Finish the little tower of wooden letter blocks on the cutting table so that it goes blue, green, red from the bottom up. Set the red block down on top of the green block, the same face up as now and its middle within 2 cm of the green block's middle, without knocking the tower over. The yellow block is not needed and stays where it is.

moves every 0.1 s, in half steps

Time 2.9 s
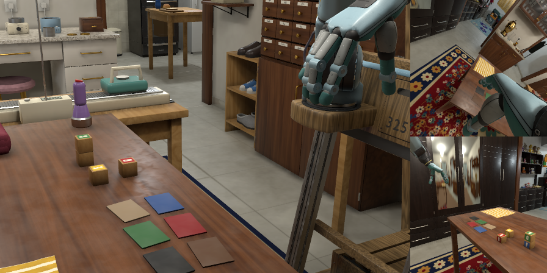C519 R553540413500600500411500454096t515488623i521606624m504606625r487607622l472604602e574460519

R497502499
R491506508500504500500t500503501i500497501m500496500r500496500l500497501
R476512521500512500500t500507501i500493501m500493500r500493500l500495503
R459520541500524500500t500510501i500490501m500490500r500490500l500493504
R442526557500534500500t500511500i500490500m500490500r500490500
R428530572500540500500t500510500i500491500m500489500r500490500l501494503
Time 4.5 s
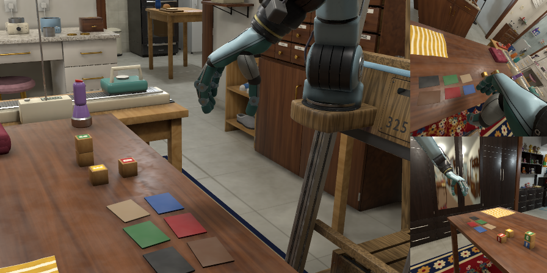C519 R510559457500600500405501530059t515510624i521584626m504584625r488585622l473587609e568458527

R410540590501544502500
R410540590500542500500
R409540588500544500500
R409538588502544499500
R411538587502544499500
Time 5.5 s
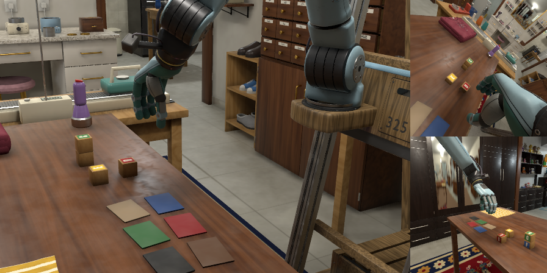C519 R472576497500600500443500582060t515509624i521584626m504584625r488585622l473587609e548465521

R423576576500526500500
R437584561502516499500e431542479
R454586545
R472576527
R486564513
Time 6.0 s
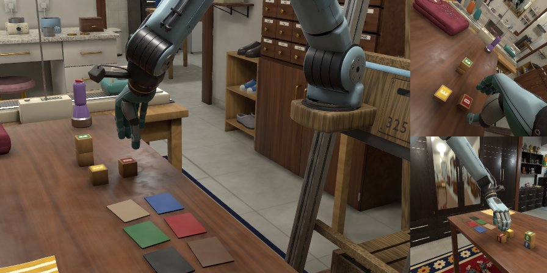C519 R460591509501600500454500589060t515509624i521584626m504584625r488585622l473587609e534474516

R492542506501500502500
R496522502
hold
hold
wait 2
R497504499
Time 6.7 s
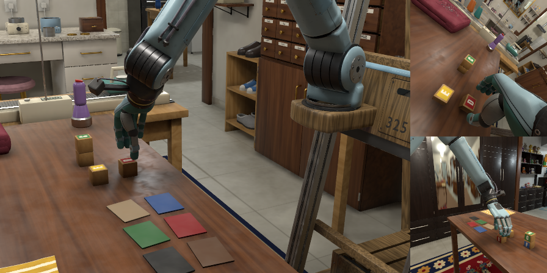C519 R458598511500600500454500589060t515509624i521584626m504584625r488585622l473587609e532477513

R497506497
hold
hold
hold
R495518498t500502500i500498500m500498500r500498500l500497500
R492534497t500505500i500496500m500495500r500495500l500495500
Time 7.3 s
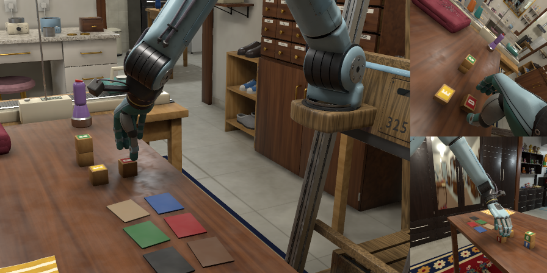C519 R458598510500600500454500589059t515510624i521584626m504584625r488585622l473586609e532477513

R490546498498502501500i500495500m500495500r500495500l500495500
R495544498t500504500i500495500m500495500r500495500l500495500
R497536499t500504500i500495500m500495500r500495500l500495500
R499528498t500504500i500495500m500495500r500495500l500495500
Rt500504500i500495500m500495500r500495500l500495500
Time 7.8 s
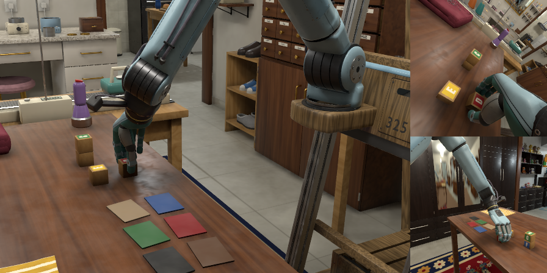C519 R457606510500600499455500589044t515516624i521576626m504575625r488577622l472577609e528482509

Rt500504500i500494500m500495500r500495500l500495500
Rt500504500i500494500m500495500r500495500l500495500
Rt500504500i500494500m500495500r500495500l500495500
Rt500505500i500494500m500495500r500495500l500495500
Rt499500500i500499500m500495500r500495500l500495500
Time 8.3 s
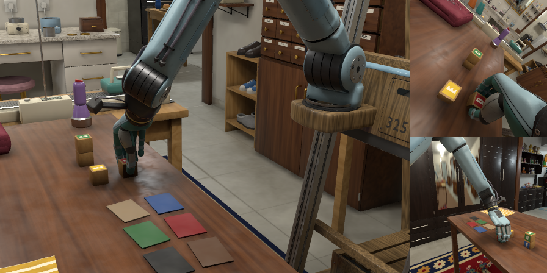C519 R457607510500600499455500589032t515521625i521568626m504568626r488568622l472569609e528482509

Rt500505499i500497499m500499499r500494500l500496500
Rt501514497i500493498m500498499l500497500
Rt502522495i500490497m500496498
Rt502521495i499489497m500495498
Rt502521495i499487497m500493498r500498500l500499500
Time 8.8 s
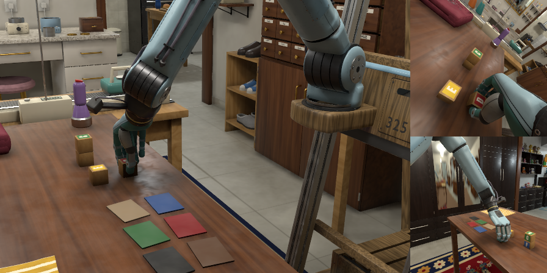C519 R457607510500600499455500589030t515523624i521568626m504568626r488563622l472564609e528482509

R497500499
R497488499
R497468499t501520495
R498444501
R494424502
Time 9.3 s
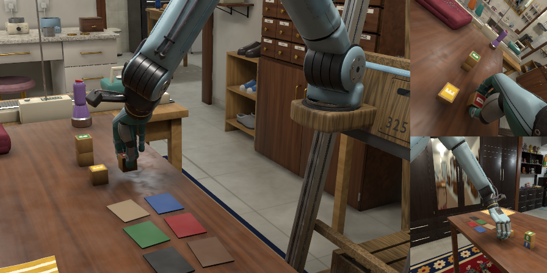C519 R457604510500600500455500589030t515523624i521568626m504568626r488561622l472563609e530480511

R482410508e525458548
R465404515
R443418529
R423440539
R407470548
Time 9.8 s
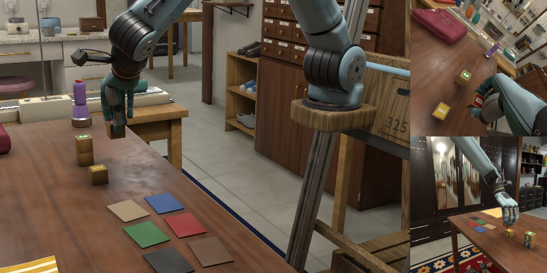C519 R449583514500600499455500589026t515526624i521566626m504567625r488561622l472563609e532473520

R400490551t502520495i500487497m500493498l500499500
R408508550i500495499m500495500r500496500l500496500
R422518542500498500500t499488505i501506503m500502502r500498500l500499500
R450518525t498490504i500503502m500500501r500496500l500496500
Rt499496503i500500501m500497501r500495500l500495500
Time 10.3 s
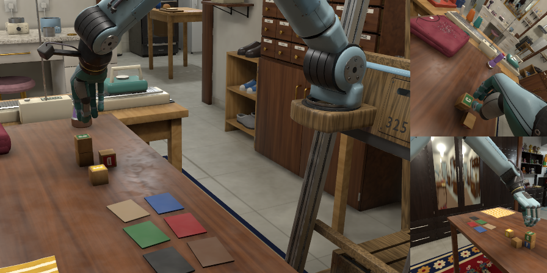C519 R431584524500600499454501589010t516535624i521558625m504561625r488558622l472561609e522479523

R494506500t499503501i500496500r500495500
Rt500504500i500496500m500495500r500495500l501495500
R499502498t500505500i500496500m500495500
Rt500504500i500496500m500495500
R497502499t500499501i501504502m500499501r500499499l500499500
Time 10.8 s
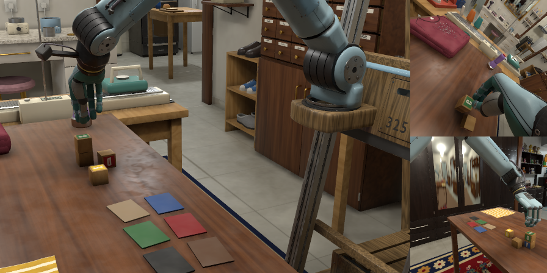C519 R430584525500600499454500589000t515539624i521553625m504554625r488551622l473554609e521480523

Rt499482503i502520504m500514503r501492493l502496498
Rt500466503i502535503m500533504r503483474l507486487
Rt501462499i502543497m502542500r503487456l509482467
Rt501469496m502537496r501499456l506491459
Rt500479495r499507475l499500470
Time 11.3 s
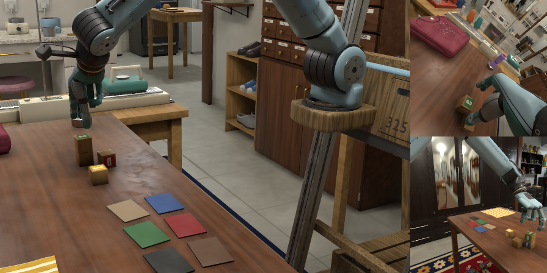C519 R430584525500600499454500589081t515500626i523596627m505597628r491535575l481535577e521480523

Ri500510497m501510498r499504492l499503485
Rr500501498l499502494
Rt500498500r500500499
Rl500501498
hold
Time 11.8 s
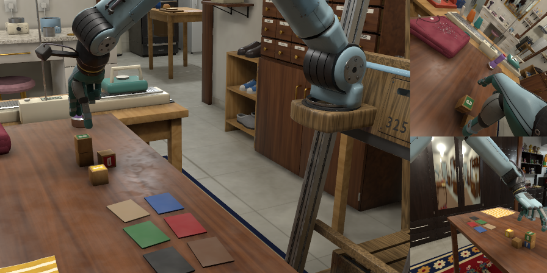C519 R430584525500600499454500589096t515487623i523603625m506607626r490540566l479539560e521480523

Rt500503501i501500500m500499500
R504502498497500503500t500509502i500497501m500496500
R511504500493500509500t500512501i500494500m500493500
R520506500489498520500t500512501i500492500m500490500
R529508501485498530500t500510500i500491499m500490500
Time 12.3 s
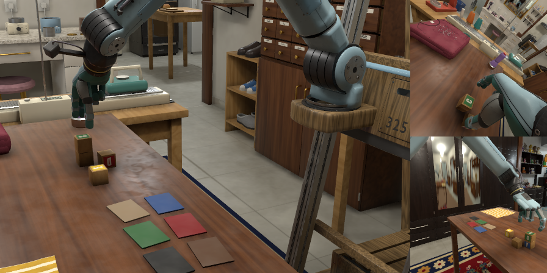C519 R432584525492600495453501589079t515501625i524595626m506597625r490540566l479539560e524477523

R535510500482498536500t500509500i500491500m500489500
R539514499479498537500t500503500i500496500m500490500
R539518499479496537500t500504500i500496500m500495500
R539522499479496537500i500496500m500496500
R536536502481498532500e565536377
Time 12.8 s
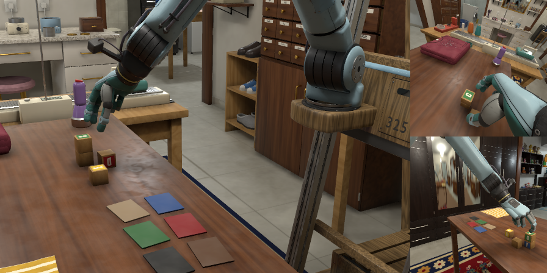C519 R439587524465591480451501587062t515509625i523586626m506586626r490540566l479539560e537473516

R529538503484500524500t500503500i500499500m500496500r500500499l500500499e570580327
R522526501488502518500t500499500m500499500e579620302
R515512500490502517500t500502500i500498500m500498500e579648306
R511504495490500522500t500499500i500499500m500501500e573668328
R508516494488498527500r500500501e557686352
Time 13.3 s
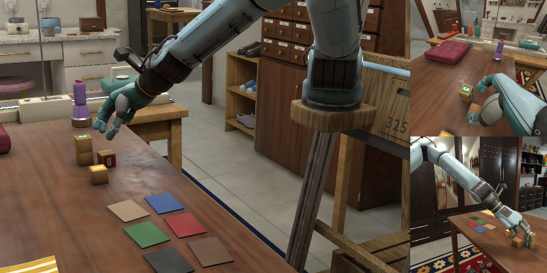C519 R443592524452583472451502587059t515510625i523584626m506584626r490540565l479539559e552497477

R508524492485496530500l500500501e541682385
R503532497486496528500e521650422
R500530500490498522500e507606456
R496524502495500513500e499554481
R497520499e496520495
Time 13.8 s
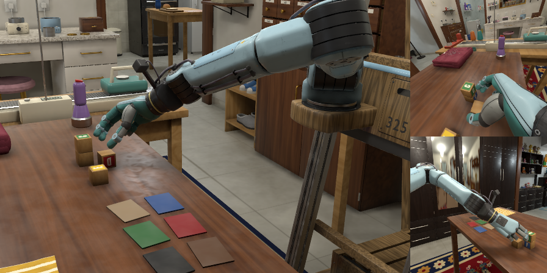C519 R444596523440572465449500586060t515509625i523584626m506584625r490540566l479539560e557527461

hold
R497508499
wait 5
R498504501
hold
hold
hold
R498520501t500501500i500499500m500498500e492506501
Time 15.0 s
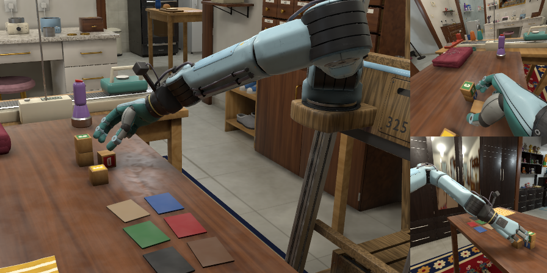C519 R443597523439571464449500586060t515509625i523584626m506584626r490540566l479539560e556527461

R501536502498500501500t500504500i500496500m500495500e490510498
R501546502m500495500e483514501
R500544500i500496500m500495500e485512500
R497536499t500503500i500495500m500495500e486508502
R499528498t500504500i500495500m500495500e490504502
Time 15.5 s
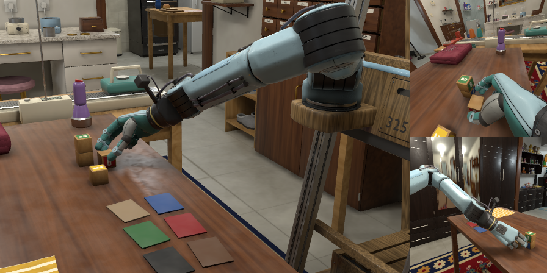C519 R444605524439570464449500586049t515513625i523578626m506577626r490540566l479539560e553530461

Ri500494500m500495500e494500502
R500508500t500504500i500494500m500495500
Rt500505500i500494500m500495500
R497504499t500505500i500494500m500494500
Rt500505500i500494500m500494500
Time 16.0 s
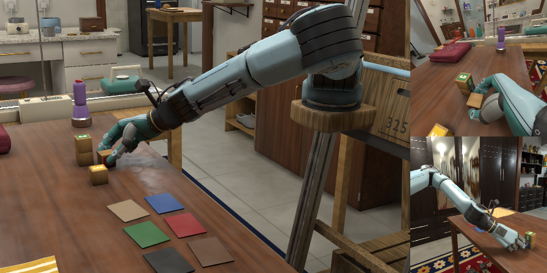C519 R444607524439571464449500586034t515520625i523569626m506569626r490540566l479539560e552530461

Rt500502500i500494500m500494500
Rt500506499i500497499m500498499r500500499l500500499
Rt500514497i499495498m500495498r500500498l500500498
Rt501522494i499492497m500492496r500500497l501500497
Rt501522494i499490497m500491496r500500497
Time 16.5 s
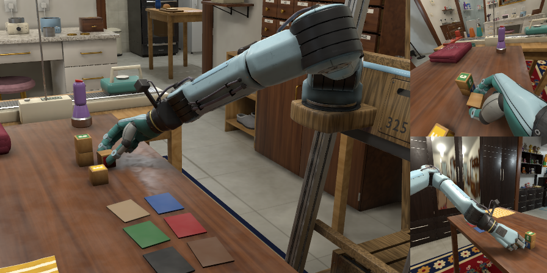C519 R444607524439571464449501586030t515522624i524567625m506567625r490540564l479539558e552530461

Rt502522494i499488497m499489496r500500497l501501497
R498500501m499489496r500500497
R500494500503500497500r500500497l500500498e499472509
R499486498506500493500r500500497l500500498e496442521
R503478497511500485500e498404536
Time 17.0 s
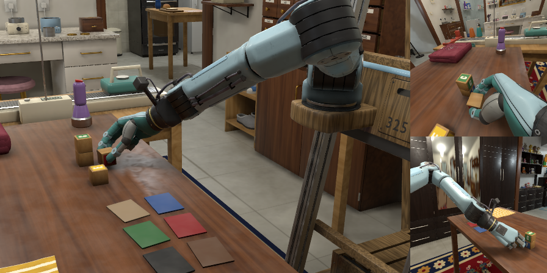C519 R444606524440572465450500586029t515522624i524567626m506567625r490540560l479540554e552526462

R504474494515498479500r500501497l500501498e494384552
R509472492520498470500e496366569
R513472490523496467500
R518476490526496463500r499501499l500501498
R521482487526496463500
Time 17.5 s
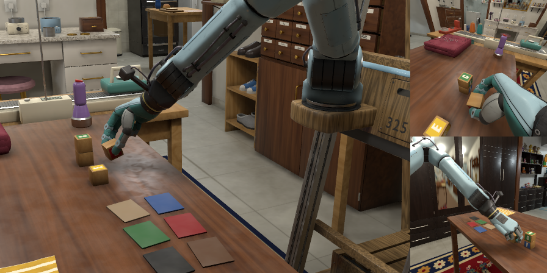C519 R448600523460589477448498585029t515522624i524567626m506567625r490541557l478542551e550498477

R520490485526496463500
R522494484526496463500r500502499
R520496485526496463500
R520498485526496463500
R520500485526496463500
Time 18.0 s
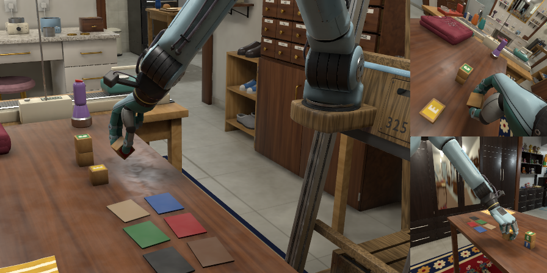C519 R454599520486599495445497583029t515522624i524567626m506567625r490543556l478542551e542479501

R518504486524496464500
R514508487524496464500
R511510489525496461500
R507512491525496461500
R505514491525498461500
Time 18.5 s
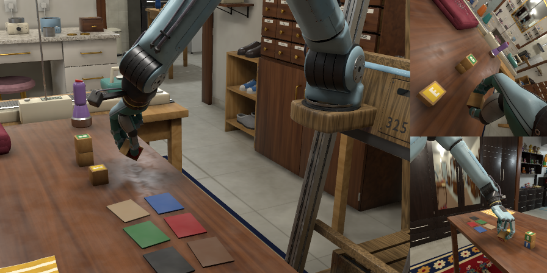C519 R457600518512599512442497581029t515522624i524567626m506567625r490543556l478542551e534481505

R502514490526498463500
R499514492526496463500
R498514494526496463500e453544487
R496514495524496464500
R496516495524498464500
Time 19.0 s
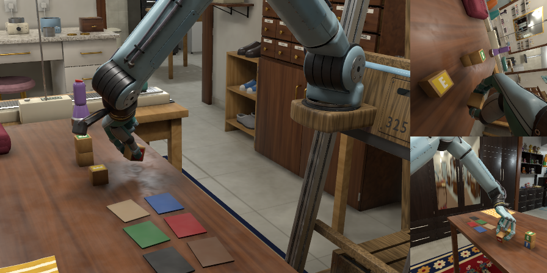C519 R459601518537588530439498579029t515522624i524567626m506567625r490543556l478542551e524490502

R498516494524496464500
R497516497524496468500
R497514497520496474500
R497510497511498485500
R497506499505500491500
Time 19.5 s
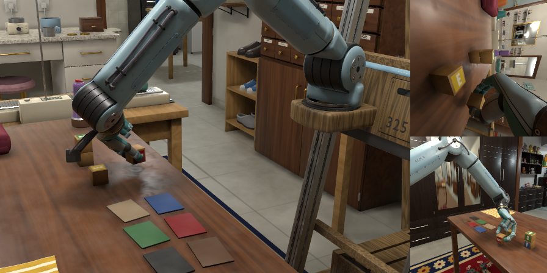C519 R459603518554572544437500578029t515522624i524567626m506567625r490543556l478542551e517501498

hold
hold
Rt503522494
R499504498
R499512498
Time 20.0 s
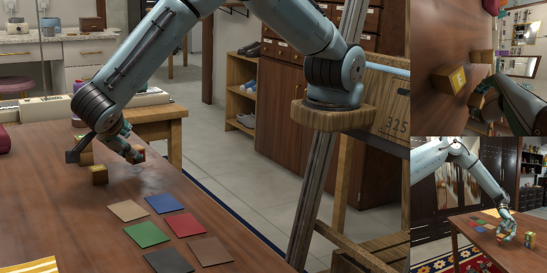C519 R459604518555571544437501578029t516522624i524567626m506567625r490543556l478542551e516502498

R499522498
R497526499
R497524499
R498518501
R498514501498500501500
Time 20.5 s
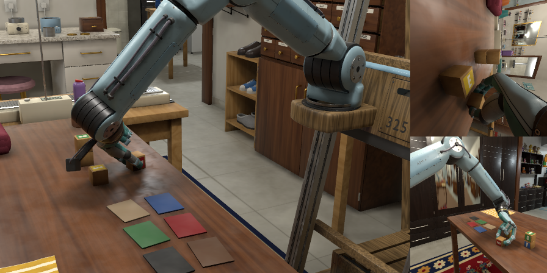C519 R459608518555571544437501578029t516522624i524567626m506567625r490543556l478542551e515504497

hold
hold
R499504498
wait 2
Rt501511498i499494498m500495498
Rt500499500i500499500m500499500
Ri500501500m500501500
hold
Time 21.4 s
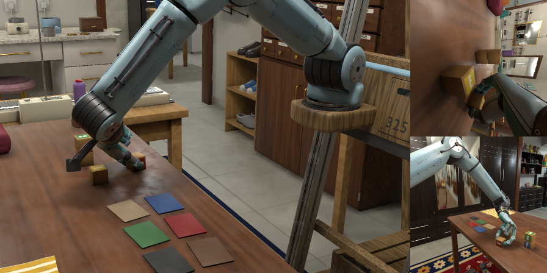C519 R459608518555571544437501578033t516520625i524568626m506568626r490543556l478542551e515504497

Rt501500500i500501500m500501500
Rt500499500i500501500m500501500
Rt500496500i500505500m500505500
Rt500493500i500510500m500509500r500499502l500499501
Rt499491500i500511500m500511500r500498506l501498505
Ri500508500m500509500r500499505l500498504
Rt499498500r500499503l500499506
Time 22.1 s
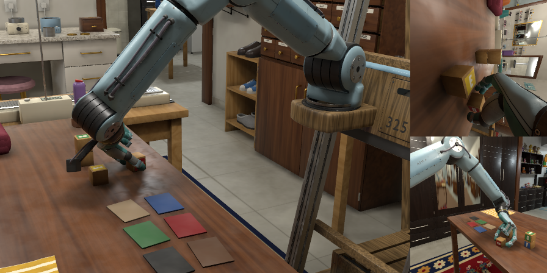C519 R459608518555571544437501578054t515511625i524580626m506580626r490541561l478540554e515504497

R497502499r500498503
Rr500498503l501500504
Rr500500502
Rr500500502
hold
Rr500500502
Rr500501501
R500502500499500503500
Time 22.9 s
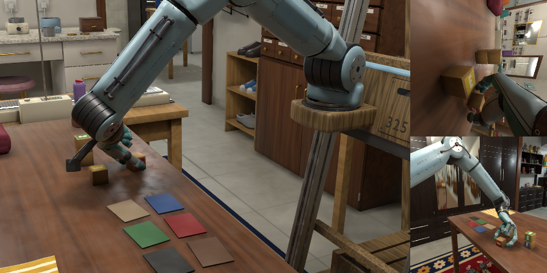C519 R459608518555571544437501578056t515511625i524582626m506582626r490540566l479540560e515504497

R500500500496500506500
R501498502491500510500
R501498502487500516500
R503498503481500523500
R504496500478500529500
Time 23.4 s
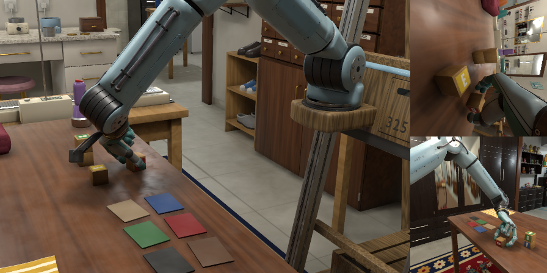C519 R459608518548579538437501578056t515511625i524582626m506582626r490540566l479540560e518499499

R505496502475500532500
R503496503473500533500
R504496505473500533500
R504496505471500534500
R506498504472500536500e545452518
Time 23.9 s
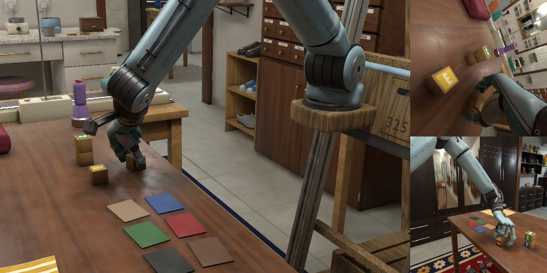C519 R459607518526594521437500578056t515511625i524582626m506582626r490540566l479540560e527487502

R506498504472500536500
R506498504473500533500
R504500505473500533500
R505500507473500533500
R507502506474500535500
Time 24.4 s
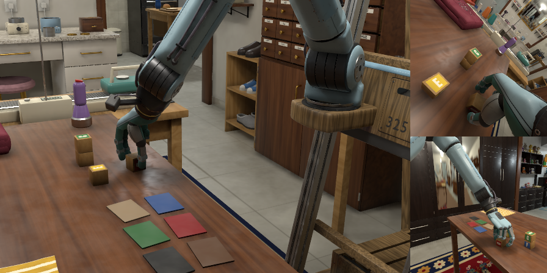C519 R460607518503600502437500577056t515511625i524582626m506582626r490540566l479540560e537480502

R509502505473500533500
R509506505473502533500
R509506505473502533500
R507506506471500534500
R505504502472500536500
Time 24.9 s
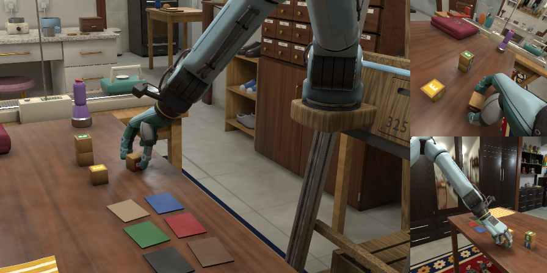C519 R461607519475595479437501578056t515511625i524582626m506582626r490540566l479540560e554493480

R503504503472500536500e565646386
R503504503472500536500
R503506503472500536500e536638426
R503508503475500532500
R503508503479500528500
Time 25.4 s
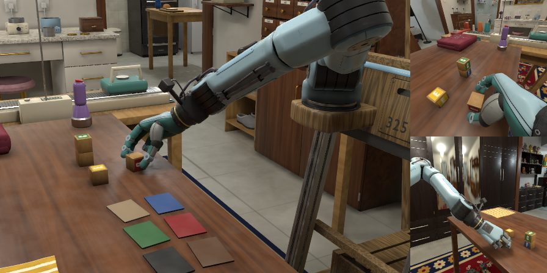C519 R461607519452578461437500578056t515511625i524582626m506582626r490540566l479540560e564523460

R502508504484500520500
R501506502
hold
hold
R497504499500500500500
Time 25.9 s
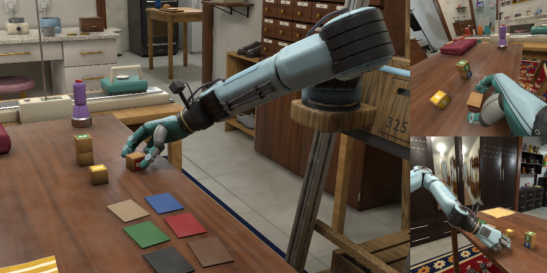C519 R461607519445571456437500578056t515511625i524582626m506582626r490540566l479540560e564531458

hold
hold
Rt500503500i500496500m500496500
Rt500505500i500495500m500495500
R500502500i500495500m500495500
Rt500504500i500494500m500494500
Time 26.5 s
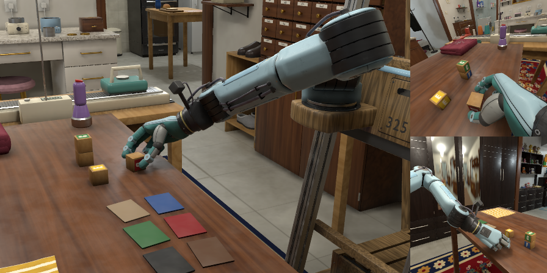C519 R461607519445571456437500578047t515515625i524577626m506578626r490540566l479540560e564531458

Rt500504500i500493500m500494500
Rt500504500i500493500m500494500
Rt500504500i500493500m500494500
Rt500505500i500493500m500494500
Rt500505500i500493500m500494500
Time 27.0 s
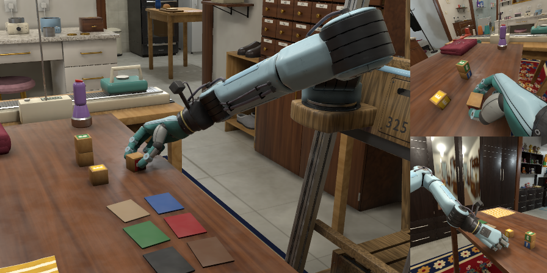C519 R462607519445571456437500578033t515520625i524567626m506568626r490540566l479540560e564531458

Rt500500499i500498499m500497499
Rt501509498i499494498m500497498r500500499l500500499
Rt501518496i498491497m500494497r500500497l500500497
Rt502524495i498489497m500492497
Rr500500497l501500497
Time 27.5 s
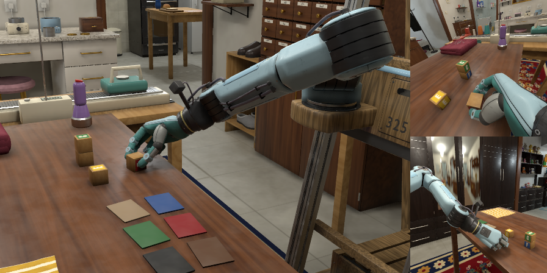C519 R462607519445571456437500578030t515521624i524566626m506566625r490540564l479540558e564531458

Ri498488497m500491497r500500497
Rt502521495r500500497l501501498
Rr500500497l500500498
hold
Rm499491497r500501497l500500498
hold
R497496499501500497500
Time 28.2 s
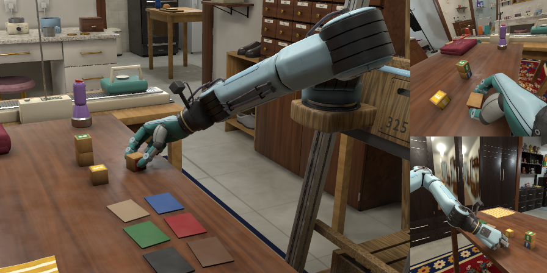C519 R462607519445571456437500578030t515522624i524566626m506567625r491541558l479540553e564531458

R496486500504500494500r499501499l500501499
R493470499508502488500e502430525
R490460498512502482500
R490450496516504476500r500501499l500501499
R488444497521504467500e494318600
